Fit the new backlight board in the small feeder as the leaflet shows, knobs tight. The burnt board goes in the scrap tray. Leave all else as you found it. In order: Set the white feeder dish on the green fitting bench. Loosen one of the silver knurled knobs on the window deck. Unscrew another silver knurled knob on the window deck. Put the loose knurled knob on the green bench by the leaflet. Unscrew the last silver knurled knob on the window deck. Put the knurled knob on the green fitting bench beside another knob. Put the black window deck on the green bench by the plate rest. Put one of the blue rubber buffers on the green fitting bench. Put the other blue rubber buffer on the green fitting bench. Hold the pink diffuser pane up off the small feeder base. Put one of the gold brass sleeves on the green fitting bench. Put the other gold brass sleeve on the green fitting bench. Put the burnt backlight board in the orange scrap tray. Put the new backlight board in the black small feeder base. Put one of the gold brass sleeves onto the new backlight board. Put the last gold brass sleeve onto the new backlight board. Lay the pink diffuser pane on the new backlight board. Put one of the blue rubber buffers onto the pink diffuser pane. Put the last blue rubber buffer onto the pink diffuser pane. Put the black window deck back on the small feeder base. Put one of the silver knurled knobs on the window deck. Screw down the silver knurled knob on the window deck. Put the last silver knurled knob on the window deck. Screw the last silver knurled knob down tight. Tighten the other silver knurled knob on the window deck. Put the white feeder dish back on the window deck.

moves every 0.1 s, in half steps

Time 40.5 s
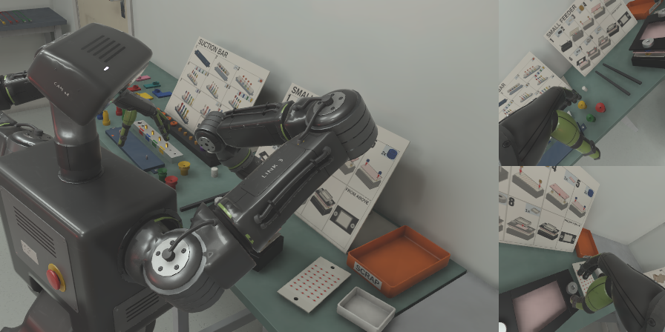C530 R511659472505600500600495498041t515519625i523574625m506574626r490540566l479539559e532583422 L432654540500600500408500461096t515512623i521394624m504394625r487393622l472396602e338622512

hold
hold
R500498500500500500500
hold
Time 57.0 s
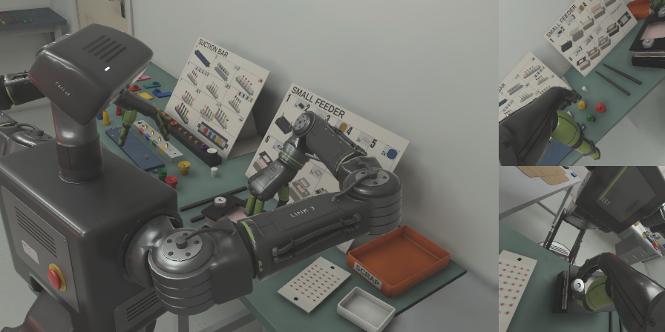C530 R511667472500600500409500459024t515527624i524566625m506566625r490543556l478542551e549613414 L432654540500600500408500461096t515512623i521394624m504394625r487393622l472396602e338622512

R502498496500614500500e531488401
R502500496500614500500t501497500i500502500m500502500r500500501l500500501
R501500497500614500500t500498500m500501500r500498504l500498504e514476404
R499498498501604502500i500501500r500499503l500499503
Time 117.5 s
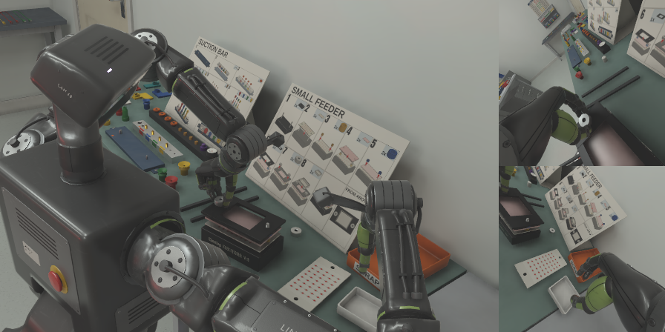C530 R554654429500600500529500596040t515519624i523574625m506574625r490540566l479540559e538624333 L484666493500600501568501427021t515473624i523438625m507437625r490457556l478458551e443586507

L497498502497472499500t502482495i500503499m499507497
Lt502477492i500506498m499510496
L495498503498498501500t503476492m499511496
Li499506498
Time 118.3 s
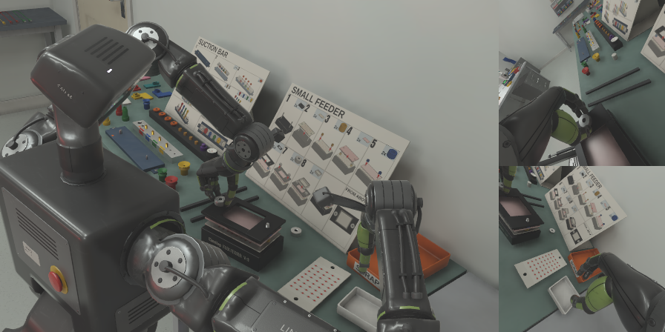C530 R554654429500600500529500596040t515519624i523574625m506574625r490540566l479540559e538624333 L484666493500600501571501430022t515474624i523438624m506437625r490457556l478458551e443582504

L497500502497590499500t499503500i501495500m500495500
L497500499498610501500t499503500m500495500
L496498498498616501500e445500544
L498498497498616501500
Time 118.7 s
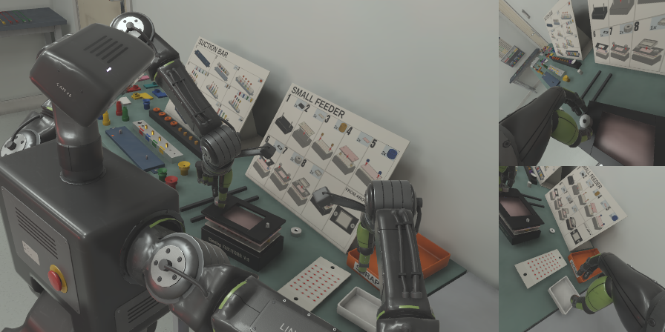C530 R554654429500600500529500596040t515519624i523574625m506574625r490540566l479540559e538624333 L484666493500600500506500400031t515478624i524433624m506431625r490457556l478458551e434579509

L498500497498614501500t500499500m500499500
L498500497498614501500i499498501m500498500r500501502l500501501
L498500497497614499500i499497501r500502506l501502505e395524558
L496498498499610498500r500502504l500501504
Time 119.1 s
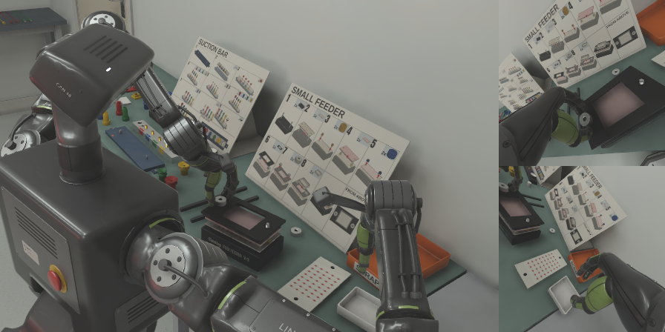C530 R554654429500600500529500596040t515519624i523574625m506574625r490540566l479540559e537624333 L484666493499600500429499429032t515478624i524431625m506430625r490458558l478460553e415582521

L496498498499606498500r500502506l500501503
L497498499499594498500i500499500r500501505l501502503e423524524
L497498499497578499500l501501503
L499498498498566501500
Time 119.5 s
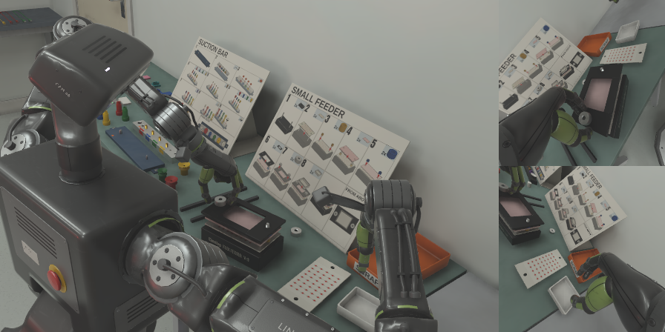C530 R554654429500600500529500596040t515519624i523574625m506574625r490540566l479540559e537625333 L484666493499600501400499491033t515477624i523430625m506429625r490460565l479462557e399587527

L500498500499560498500r500500501l500500501
L501496502499558498500l500500501e480548524
L498498504499560498500
L495500503500562500500l500499501
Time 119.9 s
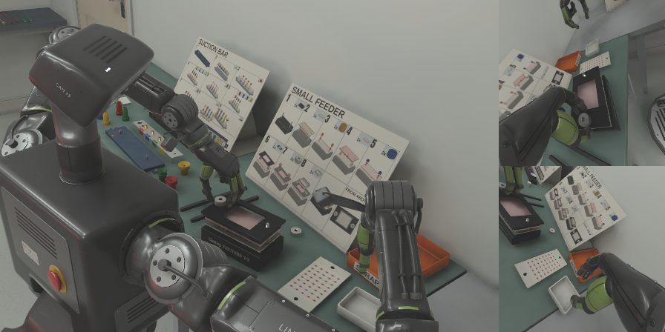C530 R554654428500600500529500596040t515519624i523574625m506574625r490540566l479540559e537625333 L484666493500600500406500534033t515477624i523429625m506429625r490460566l479462559e395595531

L498500501500562500500
L500498500500570500500
L498498501500582500500
L497500502500594500500
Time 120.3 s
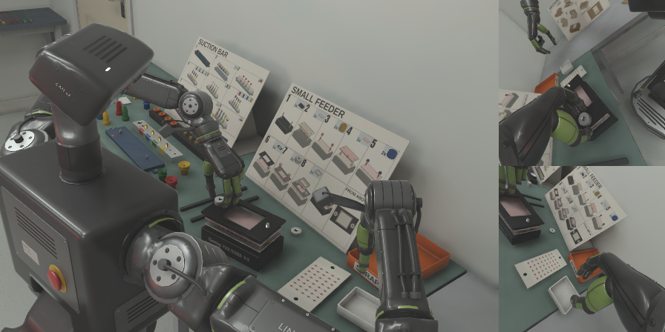C530 R554654429500600500529500596040t515519624i523574625m506574625r490540566l479540559e537625333 L484666493500600500429499571033t515477624i523429625m506429625r490460566l479461559e400608535

L498500501500606500500e581538497
L498498501500612500500
L499498498501614502500e601514477
L498500501501614502500
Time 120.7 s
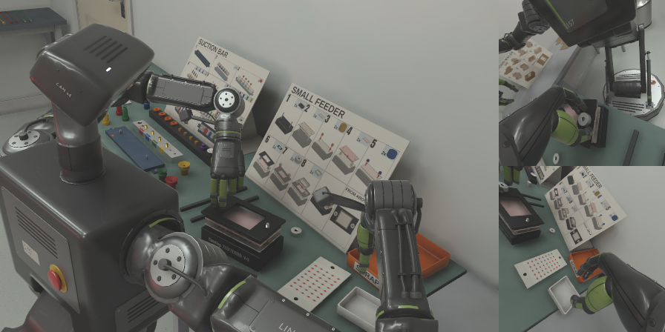C530 R554654429500600500529500596040t515519624i523574625m506574625r490540566l479540559e537625333 L484666493500600500511500599033t515477624i523429625m506429625r490460566l479461559e418614533

L498498501501614502500e595500463
L498498501503598501500
L498498501503554501500
hold
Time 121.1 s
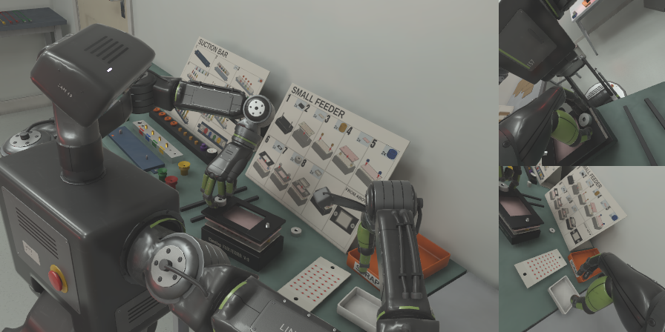C530 R554654428500600500529500596040t515519624i523574625m506574625r490540566l479540559e537624333 L484666493500600499569501572033t515477624i523429625m506429625r490460566l479461559e433615526

hold
hold
hold
Lt500496500i500503500m500504500
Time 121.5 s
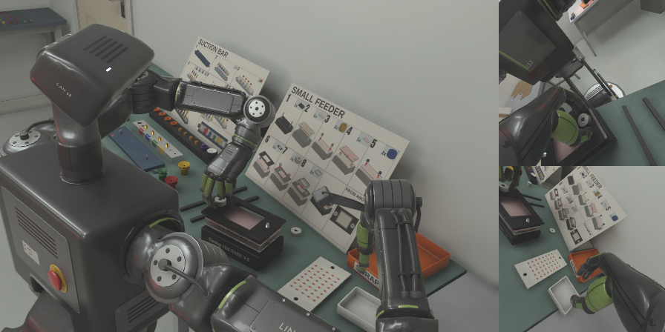C530 R554654429500600500529500596040t515519624i523574625m506574625r490540566l479540559e537624333 L484666493500600500569500572033t515477624i523429625m506429625r490460566l479461559e433615526

L497498499500496500500t500495500i500504500m500505500
L497498499500492500500t500495500i500504500m500505500
L496498500500488500500t500495500i500504500m500504500
L496498500502470499500t500495499i500502500m500503499
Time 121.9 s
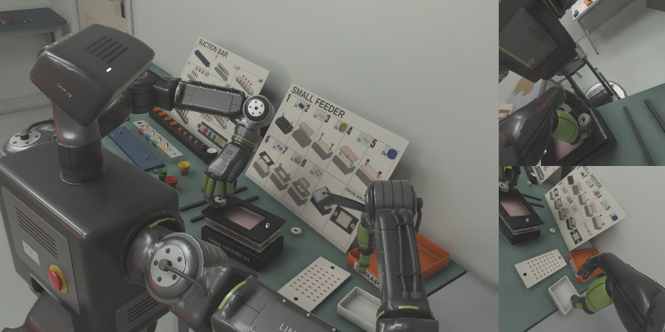C530 R554654429500600500529500596040t515519624i523574625m506574625r490540566l479540559e537624333 L484666493500600500565500576024t515473625i523434625m506434626r490460566l479461559e432615527

L497500499501448497500t502486496i499505499m500507497r500499498l500500498e464496518
L497500499499428498500t503481494i499507498m500509496r500500497l501500497
L496498500499414498500m500509496e431492526
L494498499499408498500t503480493i499509497m500511496r500500497l501499497
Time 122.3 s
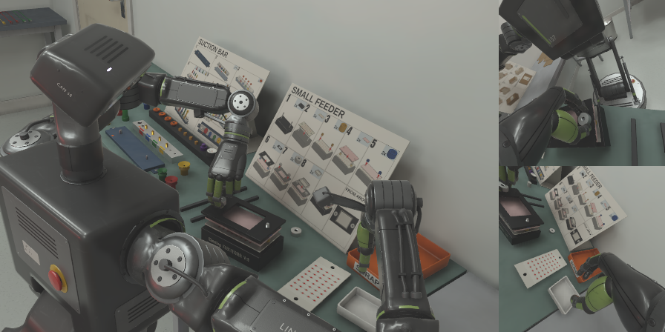C530 R554654429500600500529500596040t515519624i523574625m506574625r490540566l479540559e537624333 L484666493500600500521500598020t515470624i523436625m506435625r491460563l479461557e421614532

L496498498499406498500t503477492i499510497m499512495r500500497
L497498499499406498500t503475490i498511496m499513494l500500498e421482513
L497498499500406500500t504474489i498511496m499514494r500500497l500500498
L497498499500406500500t503475490m500513494l500500498
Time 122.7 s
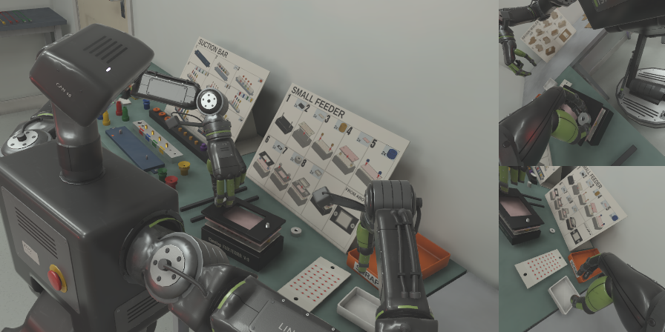C530 R554654429500600500529500596040t515519624i523574625m506574625r490540566l479540559e537625333 L484666493499600500462500592019t515469624i523436625m505435625r491460560l479460554e404610535

L497498499501408497500r499499497l500499498e444450492
L497498499501418497500m500513495l500499498e462430484
L497498499501430497500e483422476
L497498499500436500500t502476491r500499499l500499499
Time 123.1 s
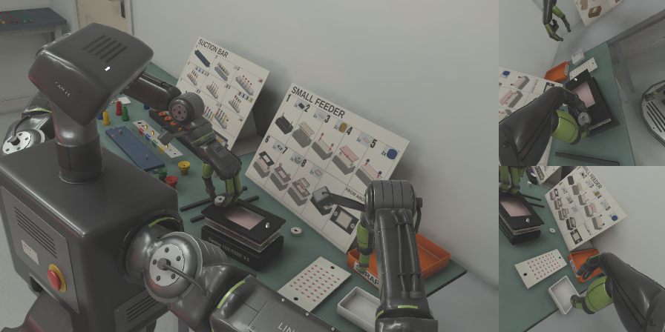C530 R554654429500600500529500596040t515519624i523574625m506574625r490540566l479540559e537624333 L484666493500600500414500552019t515469623i523436625m505435625r490459557l478459552e396597532

L498498501500438500500t501484495i499508498m501509497l500499499
L498500501500440500500t501485495r500498499e507476489
L498500501500440500500i499507498e509514506
L497500502499430498500t502483495i499508498e520534513
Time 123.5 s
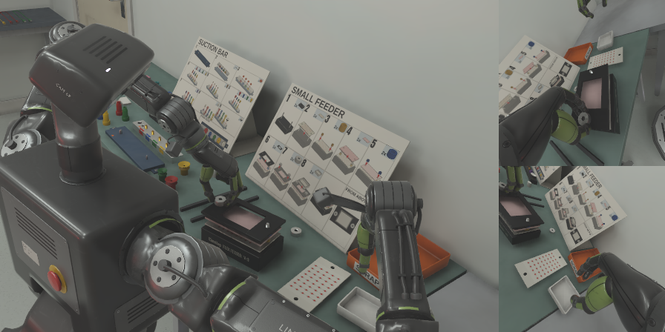C530 R554654428500600500529500596040t515519624i523574625m506574625r490540566l479540559e537625333 L484666493499600500400499504020t515470623i524435625m507434625r490457556l478458551e397591529

L499498503499416498500t502480493i498509497m499512495
L499498503500408500500t502476491i498512496m499514494
L499498503502406499500t502477491
L499498503502406499500t501476491e593476468
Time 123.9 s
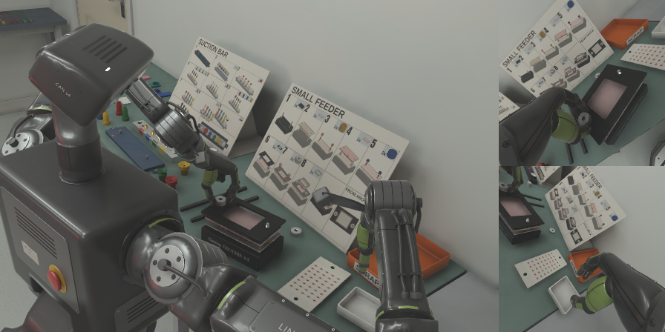C530 R554654428500600500529500596040t515519624i523574625m506574625r490540566l479540559e537624333 L484666493499600500413499451019t516469624i524435625m506435625r490457556l478458551e410591528

L499498506500406500500
L499498506500406500500e590480456
L499498506500406500500t501476491m500511495
L497498507500406500500t501477492i498510497
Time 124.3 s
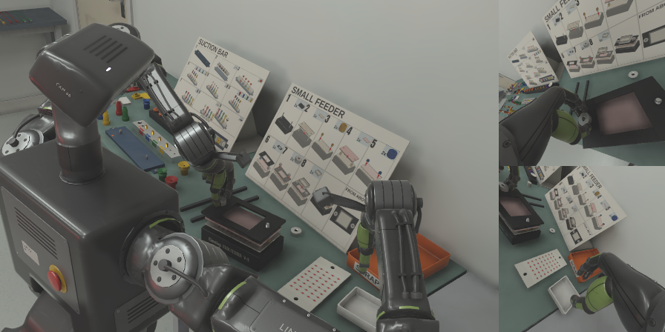C530 R554654428500600500529500596040t515519624i523574625m506574625r490540566l479540559e538624333 L484666492500600500472500404019t516470624i524436624m506436625r490457556l478458551e428588519

L497498507500406500500e562506464
L496498505501406502500t501477492i499508497m499510496
L496498505501406502500t501478492m499509496e547502466
L494498506500410500500i499507498m499509497e536490464
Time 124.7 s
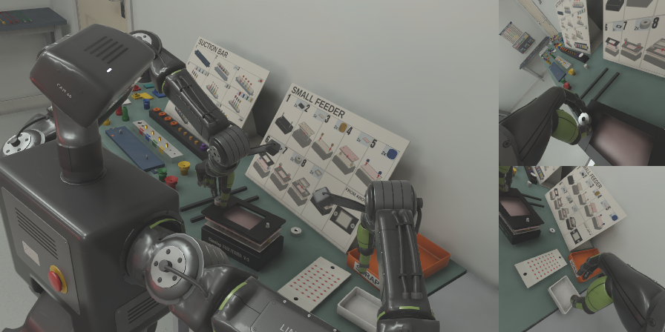C530 R554654428500600500529500596040t515519624i523574625m506574625r490540566l479540559e538624333 L484666493500600500540500408020t515471624i524437624m506436624r490457556l478458551e440589512

L493498504500414500500e528470454
L493498504500434500500e520454445
L493498504500466500500e511466460
Lt502479493i499506498m500508497e502488485
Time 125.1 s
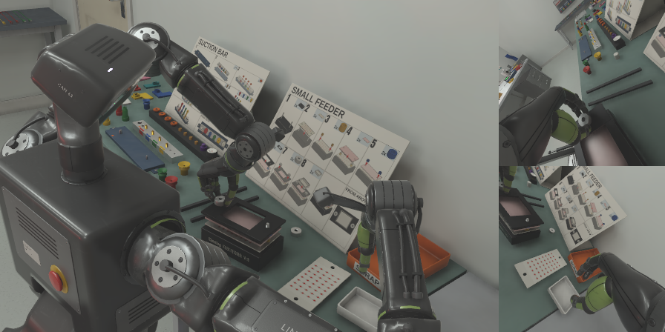C530 R554654429500600500529500596040t515519624i523574625m506574625r490540566l479540559e538624333 L485666493500600501576500435020t515472624i524437624m506436625r490457556l478458551e444582503

hold
Lt502480494i499505498m500507497
L495498503498508501500t501490497i499502499m500503498
L495498503498520501500t500499500i500499500m499500500
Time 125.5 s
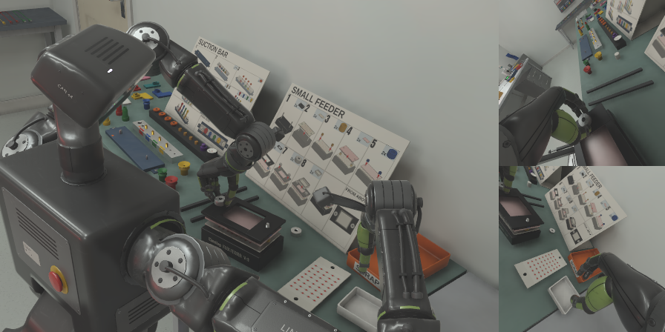C530 R554654429500600500529500596040t515519624i523574625m506574625r490540566l479540559e538624333 L485666493500600501575501434020t515472624i523437624m506437625r490457556l478458551e444582503

L495498503497548499500t500502500i500498500m500498500
L495500503497582499500t499503499i500496500m500495500
L496500500498606501500t499503499i500495500m501493500r500501502l500501501e462476514
L496498498498616501500t499502500i500495501r500503503l501503503e449490536
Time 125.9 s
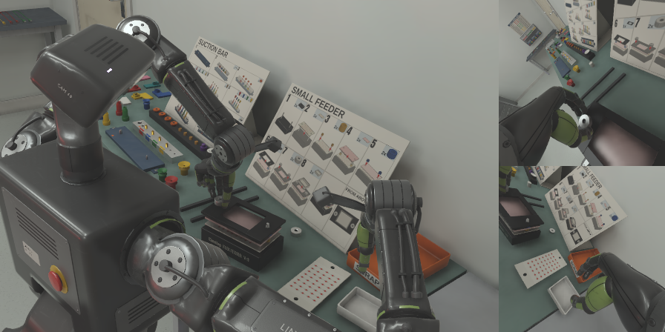C530 R554654429500600500529500596040t515519624i523574625m506574625r490540566l479540559e538624333 L484666494500600500541500409029t516477624i523434624m506433625r490457556l478458551e438579505

L498498497498616501500r500502506l500501504e434508557
L499500498500614500500t500500501i500498501r500501504l500501503
L498500497500614500500t500499500l501501505
L498498497498616501500i500499500r500500502e396518557
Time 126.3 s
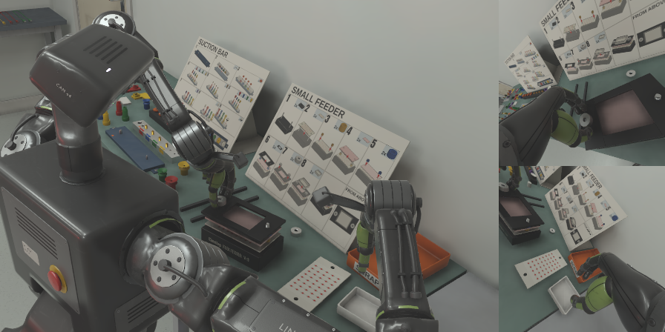C530 R554654429500600500529500596040t515519624i523574625m506574625r490540566l479540559e538624333 L484666493499600501449500414034t515478624i523430625m506429625r490460562l478461556e422581518

L496500498498612501500t500499500r500500502l501500504
L496498498497606499500r500500502l500500502e399528541
L496500500497596499500r500500502
L498498501499580498500r500500502
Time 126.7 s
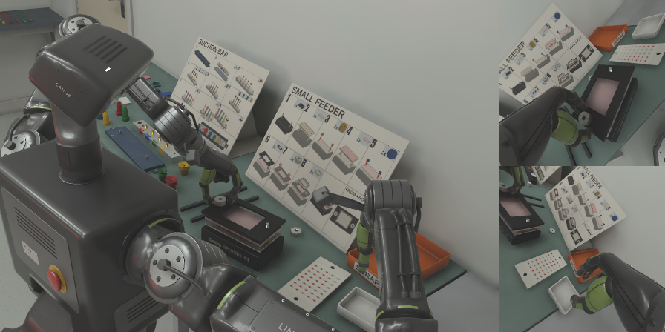C530 R554654429500600500529500596040t515519624i523574625m506574625r490540566l479540559e537625333 L484666493499600501403499475033t515477624i523429625m506429625r490460564l479461559e402586526

L497498499499566498500r500500502e464506506
L497498499497560499500
L501496502497558499500e480534517
L501498502499558498500e482568532
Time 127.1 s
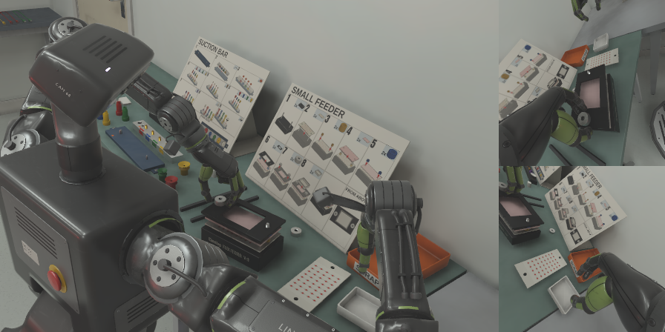C530 R554654428500600500529500596040t515519624i523574625m506574625r490540566l479540559e537625333 L484666493499600500402499521033t515477624i523429625m506429625r490460566l479461560e396590528

L497500502499562498500
L497498502500562500500
L498498501500570500500
L498498501500582500500
